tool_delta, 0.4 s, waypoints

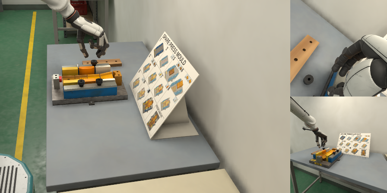R -211 628 1405, 3 100 -1, 96 -2 28, 36, tips 21 38 177, 34 95 178, 9 96 178, -14 57 94, -30 56 84. Base. Camera 750, 3 52 85, 100 -6 0

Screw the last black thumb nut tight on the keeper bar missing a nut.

R533501519499502463501t500500500i500500500m500500500r500500500l500500500 B500500500
